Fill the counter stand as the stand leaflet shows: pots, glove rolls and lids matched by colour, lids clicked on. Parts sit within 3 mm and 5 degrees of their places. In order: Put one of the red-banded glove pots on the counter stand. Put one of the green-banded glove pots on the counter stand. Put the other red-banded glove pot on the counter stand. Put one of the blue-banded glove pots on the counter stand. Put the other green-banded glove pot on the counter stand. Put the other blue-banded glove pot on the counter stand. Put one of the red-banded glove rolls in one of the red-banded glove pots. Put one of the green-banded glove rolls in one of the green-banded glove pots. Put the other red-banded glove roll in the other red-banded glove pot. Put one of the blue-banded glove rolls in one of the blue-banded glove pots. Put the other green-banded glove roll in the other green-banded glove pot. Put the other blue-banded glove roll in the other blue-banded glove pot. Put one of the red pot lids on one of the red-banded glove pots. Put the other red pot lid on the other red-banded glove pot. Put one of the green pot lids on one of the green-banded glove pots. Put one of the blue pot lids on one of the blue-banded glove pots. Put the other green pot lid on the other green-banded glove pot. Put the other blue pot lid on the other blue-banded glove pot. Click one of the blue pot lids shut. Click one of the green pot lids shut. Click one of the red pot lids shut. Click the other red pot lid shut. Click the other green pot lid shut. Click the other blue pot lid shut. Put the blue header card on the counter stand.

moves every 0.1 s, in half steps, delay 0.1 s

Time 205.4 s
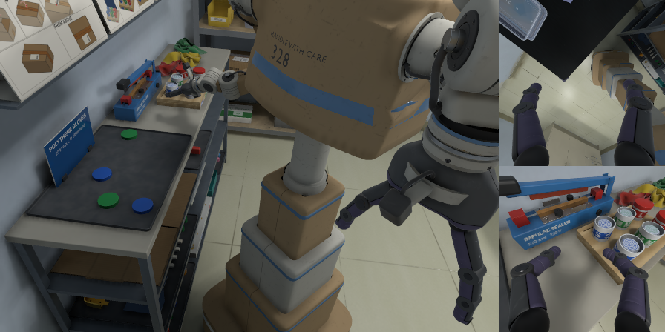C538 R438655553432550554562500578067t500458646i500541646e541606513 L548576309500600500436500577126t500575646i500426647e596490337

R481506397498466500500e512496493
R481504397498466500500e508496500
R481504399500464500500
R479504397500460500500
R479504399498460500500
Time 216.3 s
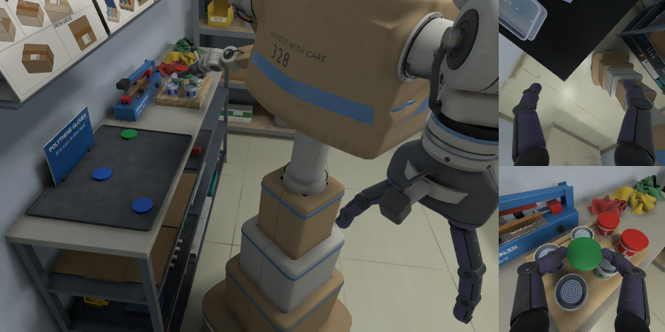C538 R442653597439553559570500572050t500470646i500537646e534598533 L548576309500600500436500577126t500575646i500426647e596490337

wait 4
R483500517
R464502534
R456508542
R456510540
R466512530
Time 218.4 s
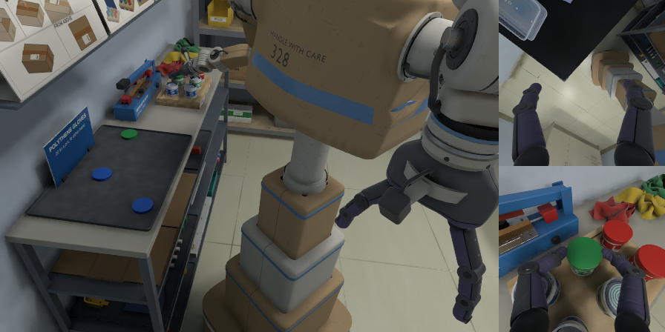C538 R431659608439553559570500572050t500470646i500537646e519601539 L548576309500600500436500577126t500575646i500426647e596490337

hold
Rt500523493i500464488
hold
Rt500517495i500472492
Rt500506499i500490499
R504498502t500499500i500501500
Rt500497500i500503500
R504498504t500496500i500505500
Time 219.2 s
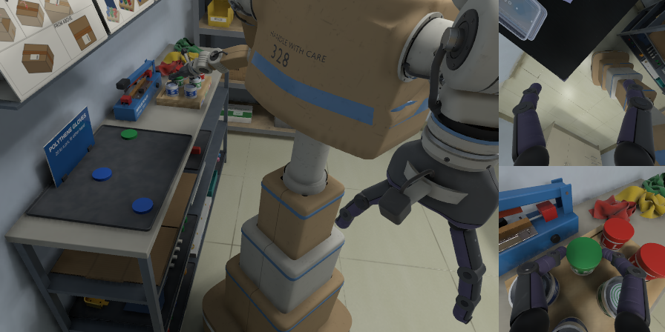C538 R431660608439553559570500572055t500468646i500539646e518601538 L548576309500600500436500577126t500575646i500426647e596490337

Rt500490500i500506500
R504498502t500490500i500503500
Rt500493500i500499500
Rt500499500
hold
hold
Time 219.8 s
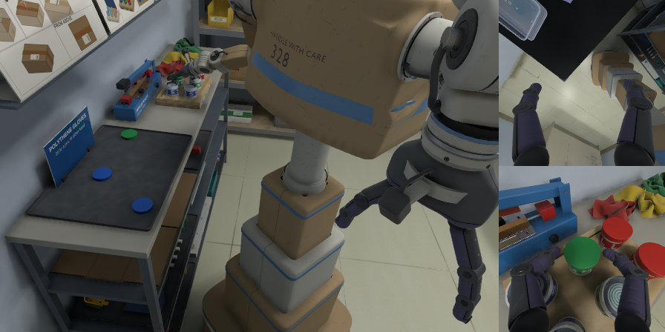C538 R431660608439553559570500572067t500458646i500541646e518601539 L548576309500600500436500577126t500575646i500426647e596490337

R500480494t500499500i500500501
R499462486500498500500t500499500i500501500e522488509
R494456462500496500500e530488504
R487460437500492500500
R484472417500488502500
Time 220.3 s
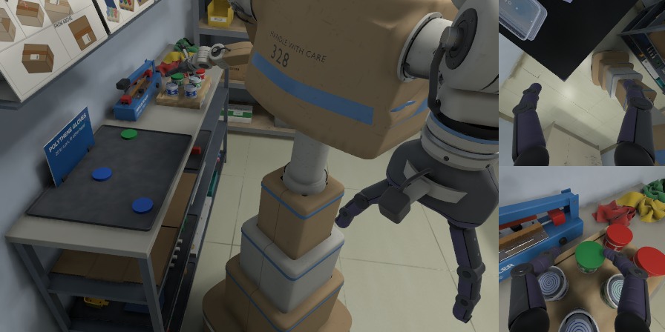C538 R430653602438553558568500573068t500458646i500542647e523599539 L548576309500600500436500577126t500575646i500426647e596491337

R481486403500486502500
R479498401502486502500i500499500
R477504399502484502500e512518471
R477508399500482502500
R481510403500482502500
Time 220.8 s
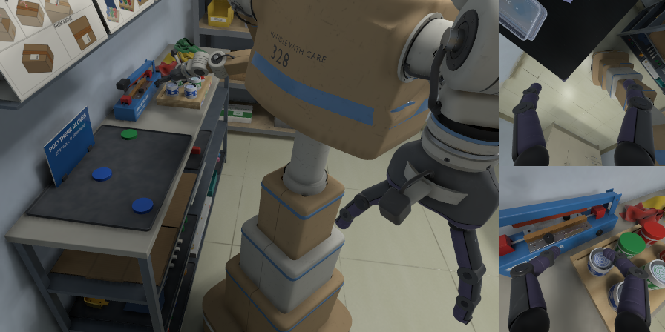C538 R424651572430552548556500583067t500458646i500542647e529604530 L548576309500600500436500577126t500575646i500426647e596491337

R481510403500480502500
R481510401500478502500
R481510403502478502500
R479510405502476502500e497512480
R479512401500476500500e495508486
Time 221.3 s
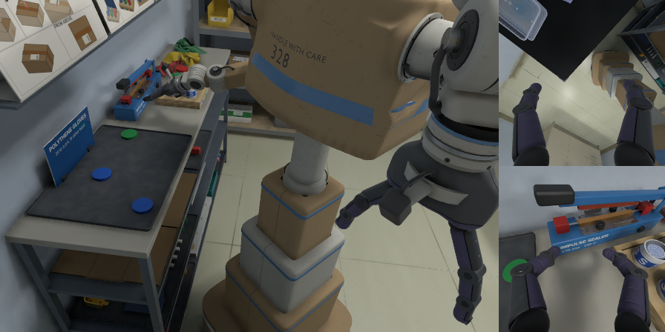C538 R418655544421551534539499592067t500458646i500541647e530609522 L548576309500600500436500577126t500575646i500426647e596491337

R479510401498474500500e493510484
R481510405500474502500e491510483
R479510403500472502500
R479510403500472502500
R481512405500474502500
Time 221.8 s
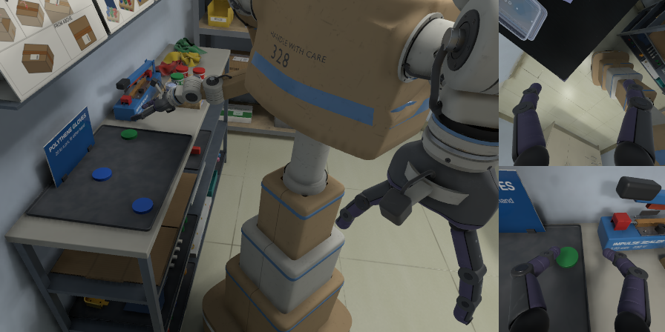C538 R412658519415550516518499598067t500458646i500541647e527611518 L548576309500600500436500577126t500575646i500426647e596490337

R479510403498472502500
R479510403498472502500
R479510403500474500500
R479510403500474500500
R479510405498474502500
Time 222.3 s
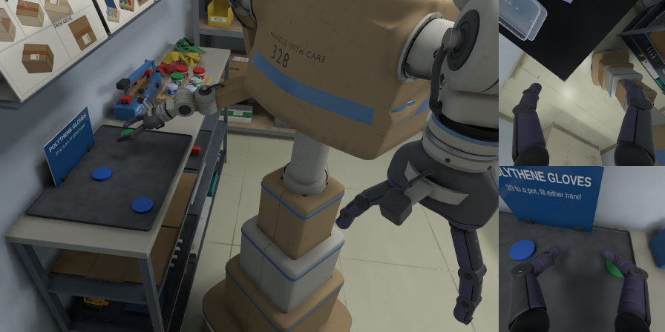C538 R406661491413549494493499600067t500458646i500541647e521615513 L548576309500600500436500577126t500575646i500426647e596490337

R479510401498474502500
R481512405500478500500
R481516407500478500500e453512475
R484516425498482500500
R489516445498488500500
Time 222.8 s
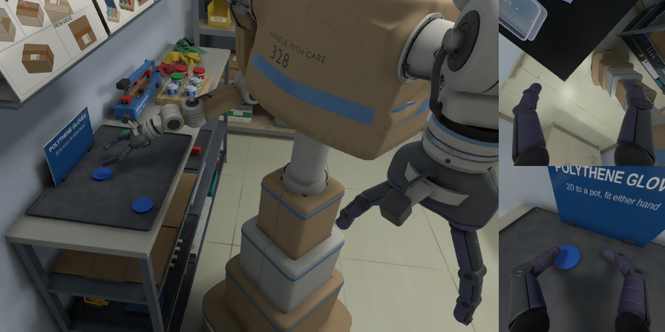C538 R400666462416548474470500595067t500458646i500541647e508619505 L548576309500600500436500577126t500575646i500426647e596491338

R494514470500494500500
R499510486500496500500
hold
hold
hold
hold
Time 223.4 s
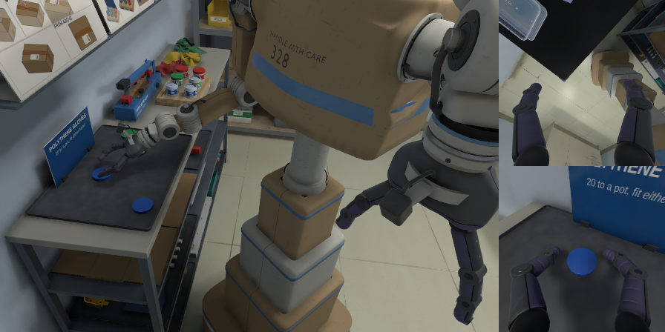C538 R399668457417548471467500594067t500458646i500541647e506619502 L548576309500600500436500577126t500575646i500426647e597491338

hold
R500498504
hold
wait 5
R500518502
R500538502
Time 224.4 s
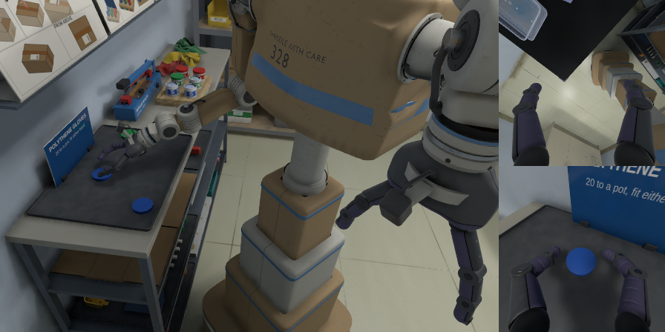C538 R399669458417548471467500594067t500458646i500541647e506619503 L548576309500600500436500577126t500575646i500426647e596491338

R500538500
R502528500
R502512502
hold
Rt500501500
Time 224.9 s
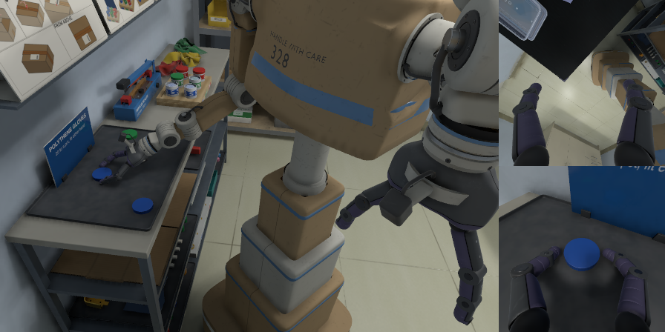C538 R398676457417547471467500594067t500457646i500541646e503619500 L548576309500600500436500577126t500575646i500426647e596491338

hold
Rt500505500i500495500
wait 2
Rt500505500i500495500
Rt500505500i500495500
Rt500505500
Rt500505500i500501500
Rt500505500i500501500
Rt500505500
R502502504t500506500
hold
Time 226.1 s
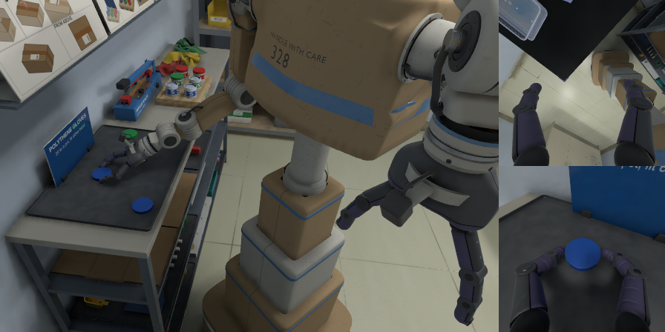C538 R399676457417547471467500594058t500465647i500540647e503620500 L548576309500600500436500577126t500575646i500426647e596491338

Rt500506499
Rt500506499
Rt500506499
Ri500494499
Rt500513497i500480497
Rt500521493i500467492
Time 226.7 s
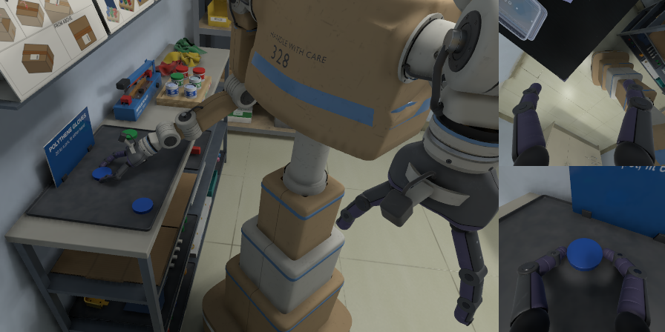C538 R399676457417547470467500594053t500469646i500538646e503620500 L548576309500600500436500577126t500575646i500426647e596491338

Rt500525491i500465490
Rt500526491i500465490
hold
hold
R505498518500502500500
R512492535500506500500
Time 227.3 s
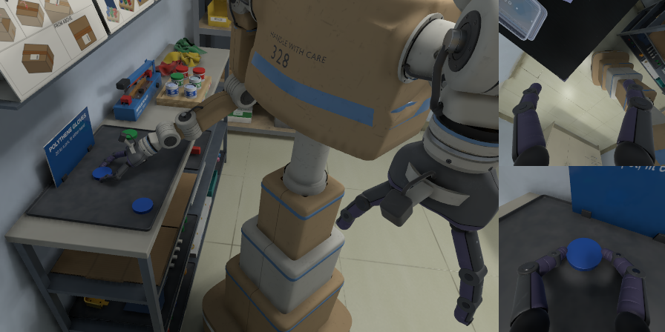C538 R399676457417547471467500594050t500470646i500537646e503620500 L548576309500600500436500577126t500575646i500426647e596491338

R519486555500510500500
R526484571500512500500
R533480588500516500500
R535478594500520500500e550486537
R537478600500522500500
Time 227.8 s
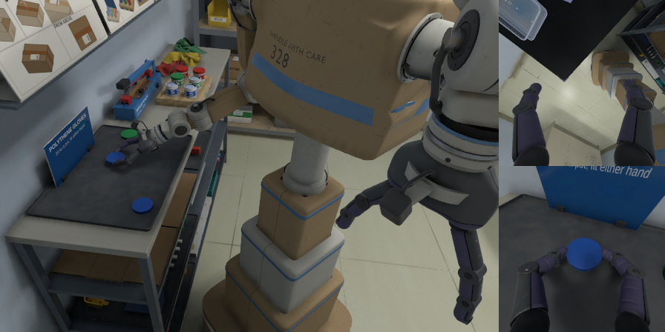C538 R405673476414548481478500598050t500470646i500537646e513618507 L548576309500600500436500577126t500575646i500426647e597491338

R535478598500522502500
R535478598500524502500
R535478598500526500500
R537478598500528500500
R537480598500528502500
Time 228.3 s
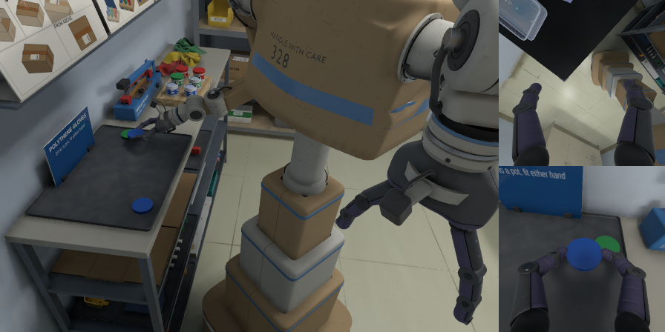C538 R415667504412548500500500600050t500470646i500537646e526613515 L548576309500600500436500577126t500575646i500426647e596491338

R537478600500530502500
R537478600500530500500e530482508
R535478600502530500500e525482511
R535478600502530500500e522486507
R535478598500528500500
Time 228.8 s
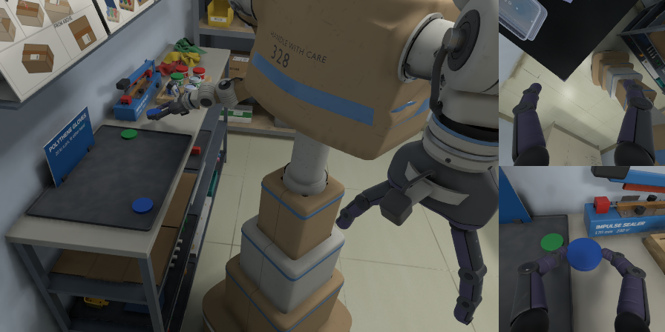C538 R425661531415548524528500596050t500470646i500537646e536607517 L548576309500600500436500577126t500575646i500426647e596491337

R537478600500528500500
R535478598500526502500
R535480598500524500500
R535480600500524500500
R533480596500522500500
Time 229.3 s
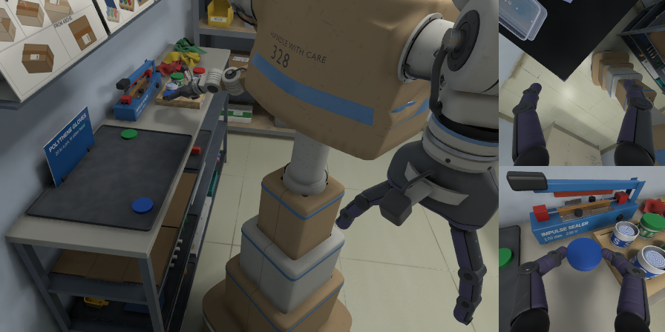C538 R435656559424548544550500586050t500470646i500537646e540603521 L548576309500600500436500577126t500575646i500426647e596491337

R530482584502518500500
R524486567502514500500
R516492545500510500500e499490516
R509496524500506500500
R505498510
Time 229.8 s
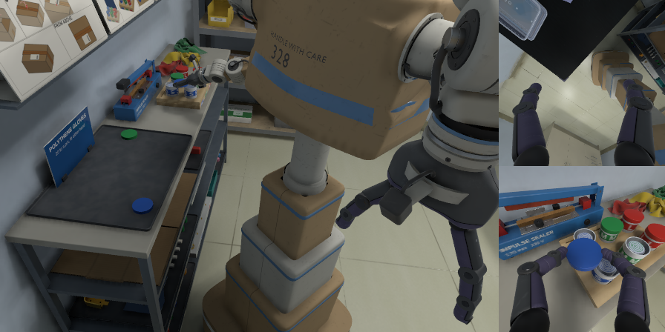C538 R441653577431547554562500579050t500470646i500537646e541599527 L548576309500600500436500577126t500575646i500426647e596491337

hold
hold
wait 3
R500500500
hold
hold
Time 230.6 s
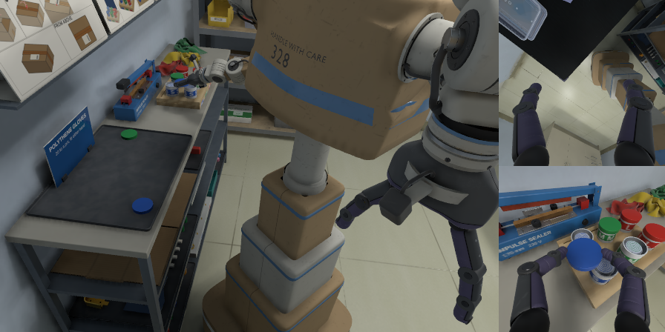C538 R441653578431547554562500579050t500470646i500537646e541599527 L548576309500600500436500577126t500575646i500426647e596491337

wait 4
R481500513
R462504528
R452508536
R452510538
R464512528
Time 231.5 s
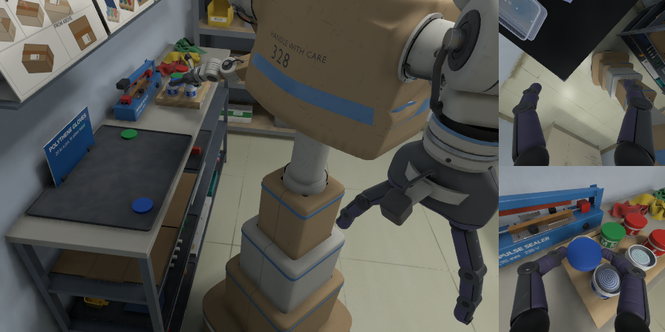C538 R433654584431547554562500579050t500470646i500537646e531602532 L548576309500600500436500577126t500575646i500426647e596491337

R481512513
R494506506
hold
hold
hold
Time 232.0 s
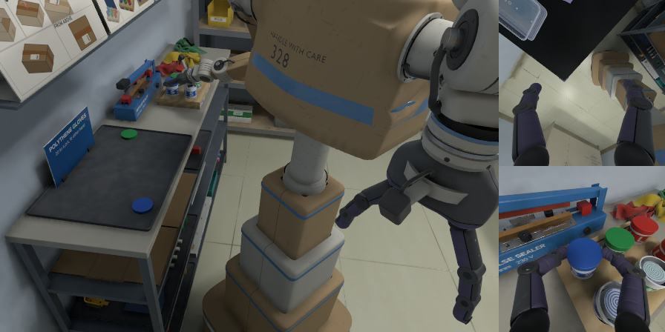C538 R429657586431547554562500579050t500470646i500537646e528603532 L548576309500600500436500577126t500575646i500426647e596491337

R502504502
R502510502
R502512500
R502512500
hold
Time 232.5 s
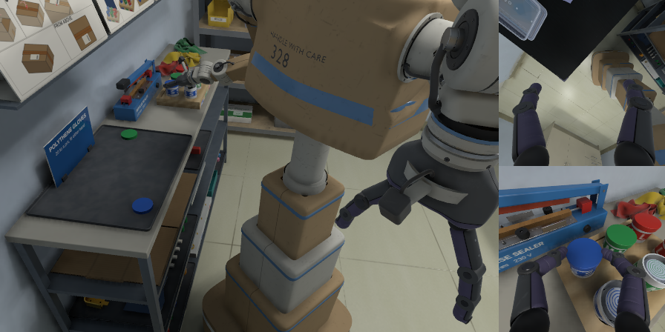C538 R429660587431547554562500579050t500470646i500537646e527604532 L548576309500600500436500577126t500575646i500426647e596491337

R502500500
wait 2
R504500502t500518495i500473493
R504498504t500506499i500490499
R504498506t500499500i500501500
R504498506t500497500i500503500
Rt500496500i500505500
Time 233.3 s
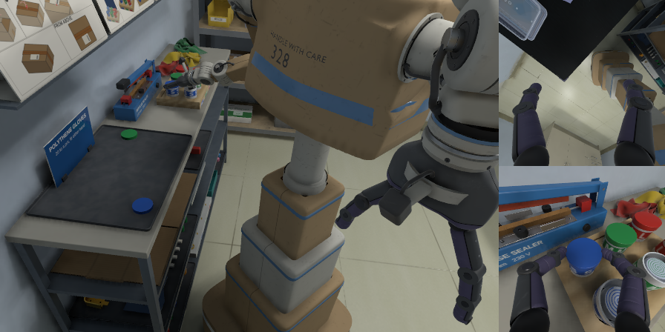C538 R429660587431547554562500579053t500468646i500538646e527604532 L548576309500600500436500577126t500575646i500426647e596491337

Rt500491500i500506500
Rt500490500i500503500
Rt500493500i500499500
R502498500t500498500
Rt500501500
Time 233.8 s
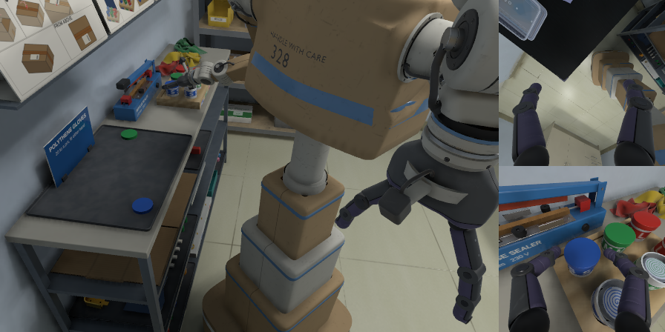C538 R430660587431547554562500579068t500457646i500542646e527604532 L548576309500600500436500577126t500575646i500426647e596491337

R502496500t500501500i500500501
R500482496500502500500i500501500e506492506
R499466488500504500500
R492462462500508500500
R487466435500512500500
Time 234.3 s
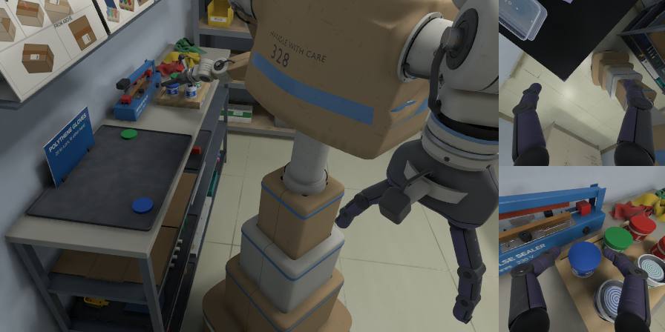C538 R429654583433547557564500577067t500458646i500542647e529603531 L548576309500600500436500577126t500575646i500426647e596490337

R482482415500516500500
R479498405500518500500
R479510401500518500500
R479518403500518500500
R479520403502518500500
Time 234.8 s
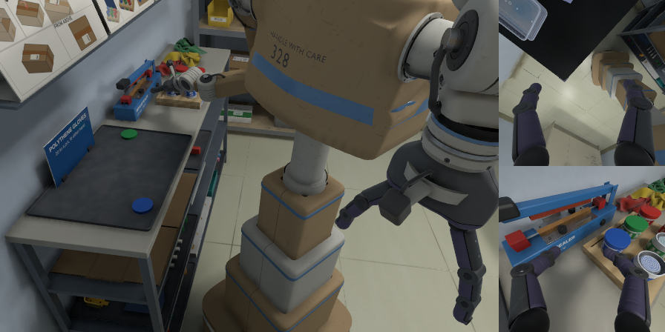C538 R424654560441548565574500567067t500458646i500542646e523613515 L548576309500600500436500577126t500575646i500426647e596490337

R481522403502516500500e441526409
R481522401502514500500
R479520405502512500500
R475522405500512500500
R471524406500510500500
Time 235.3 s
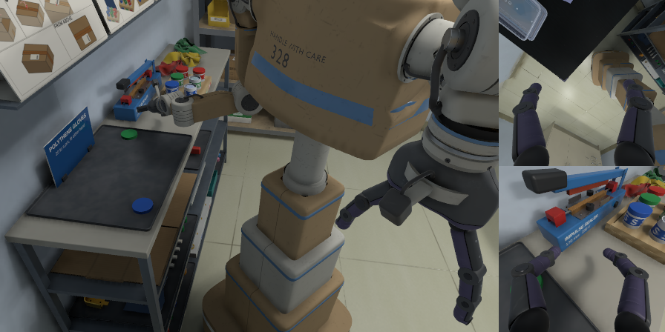C538 R418660534450547573582500557067t500458646i500542646e508620490 L548576309500600500436500577126t500575646i500426647e596490338

R462526416500510500500
R452528425500512500500
R449524449498512500500
R451518473498512500500
R468512490498510498500
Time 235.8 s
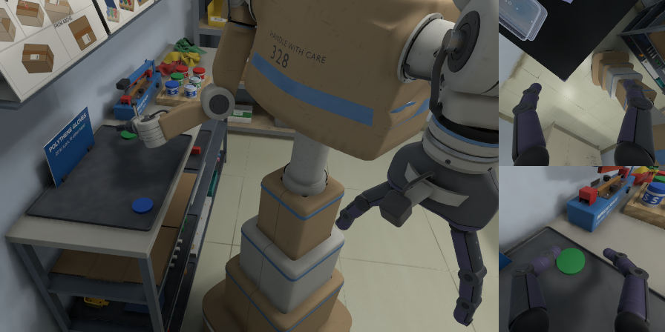C538 R405668514459546578588500547067t500458646i500542646e481612469 L548576309500600500436500577126t500575646i500426647e597490338

R484504499
R496500502498502500500
hold
hold
hold
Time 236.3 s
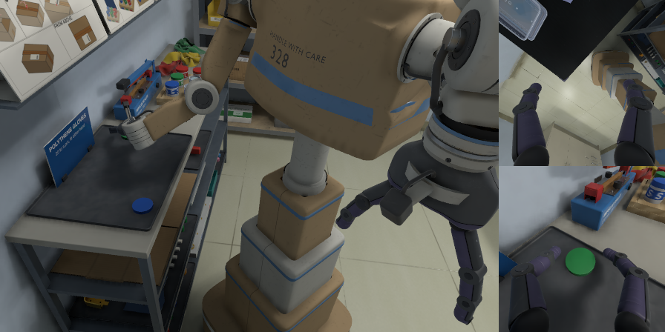C538 R403668513461547579590500544067t500458646i500542646e476610468 L548576309500600500436500577126t500575646i500426647e597490338

hold
hold
R502498504
hold
R502498504
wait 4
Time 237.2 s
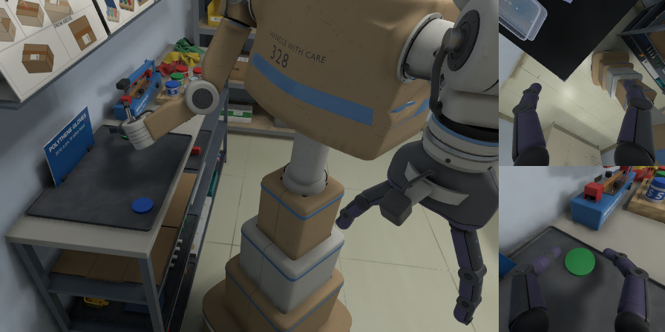C538 R403669514461547579590500544067t500458646i500542646e476610468 L548576309500600500436500577126t500575646i500426647e597490338

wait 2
R498518502
R496536504
R498536506500500500500
R502528502
R502514498
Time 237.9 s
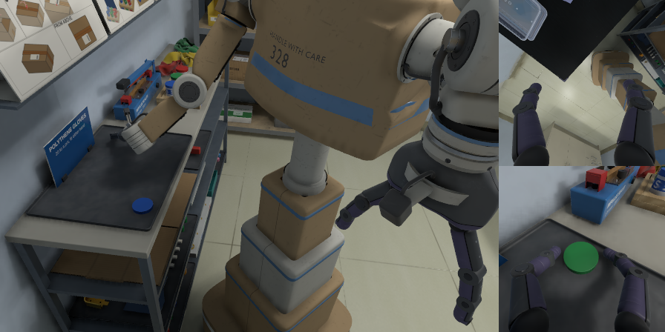C538 R402676514461546580590500544067t500458646i500542646e468606468 L548576309500600500436500577126t500575646i500426647e597490338

R502502498
Rt500499500i500499500
Ri500498500
Rt500505500i500495500
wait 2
R504502500t500505500
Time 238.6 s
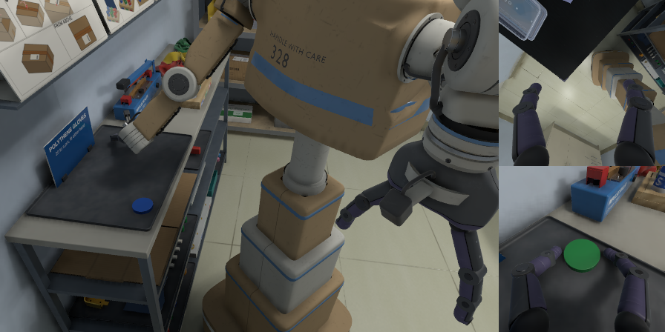C538 R402676514461546580590500544066t500460646i500543646e462603469 L548576309500600500436500577126t500575646i500426647e597490338

Rt500505500
Rt500505500
Rt500505500i500499500
Rt500505500
Rt500505500
Rt500506500i500499500
Ri500499500
Rt500506499i500499500
Rt500506499i500499500
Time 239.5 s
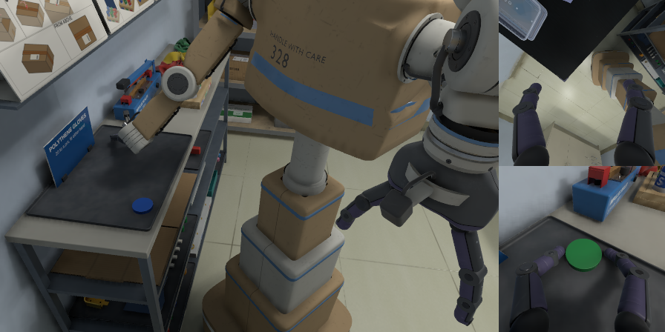C538 R402676513460546579589500545062t500466647i500544647e462602469 L548576309500600500436500577126t500575646i500426647e597490338

Rt500506499
Rt500506500
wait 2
Rt500506499i500499500
Rt500507499
hold
Rt500506499
